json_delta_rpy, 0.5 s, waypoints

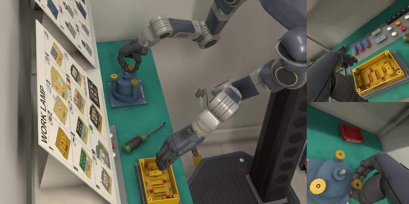R 452 -255 879, -1 1 -100, 83 -56 -1, 15, tips 20 28 124, 23 57 123, 6 58 123, -10 41 64, -21 39 58. L 425 249 939, 0 0 -100, -100 0 0, 96, tips 15 12 123, 21 -106 124, 4 -106 125, -13 -107 122, -28 -104 102. Base. Camera 794 1168 2146, -21 -68 -70, -96 27 3

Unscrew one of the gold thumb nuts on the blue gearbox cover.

{"right": {"position": {"x": 1.1, "y": -3.7, "z": -0.1}, "rotation": {"roll": -0.2, "pitch": -0.6, "yaw": 62.5}, "grip": 0.00, "thumb": {"thumb_x": -3.0, "thumb_y": 25.4, "thumb_z": -8.9}, "index": {"index_x": -0.9, "index_y": -6.6, "index_z": -2.4}, "middle": {"middle_x": -0.8, "middle_y": -9.7, "middle_z": -4.0}, "ring": {"ring_x": 0.1, "ring_y": 0.9, "ring_z": -5.6}, "little": {"little_x": 0.7, "little_y": 0.6, "little_z": -3.8}}, "left": {"position": {"x": 0.5, "y": -1.1, "z": 0.1}, "rotation": {"roll": 0.1, "pitch": 0.1, "yaw": 0.0}}, "base": {"forward": -0.2, "left": 0.1, "turn_left": 0.0}}
